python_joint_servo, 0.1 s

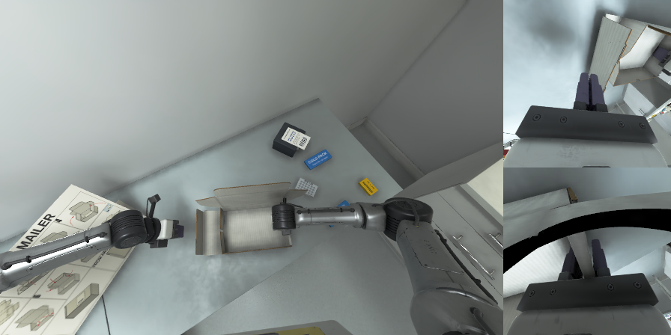R joints 40 36 -92 115 39 -92 85, 298 -150 29, 0 -21 -98, -1 -98 21, 19. L joints 56 69 -99 130 64 -47 62, 299 232 133, -1 -41 -91, -1 -91 41, 2. Torso joints 443. Base. Head -6 66. Camera 219 -6 789, 40 -4 -91, -11 -99 0
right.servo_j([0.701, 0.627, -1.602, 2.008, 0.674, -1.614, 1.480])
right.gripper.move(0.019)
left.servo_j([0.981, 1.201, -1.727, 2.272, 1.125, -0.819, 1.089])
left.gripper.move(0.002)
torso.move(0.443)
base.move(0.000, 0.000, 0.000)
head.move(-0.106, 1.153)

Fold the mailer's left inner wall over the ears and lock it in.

right.servo_j([0.703, 0.612, -1.613, 1.995, 0.669, -1.647, 1.487])
right.gripper.move(0.012)
left.servo_j([0.920, 1.230, -1.755, 2.146, 1.350, -0.585, 0.779])
left.gripper.move(0.006)
head.move(-0.104, 1.152)
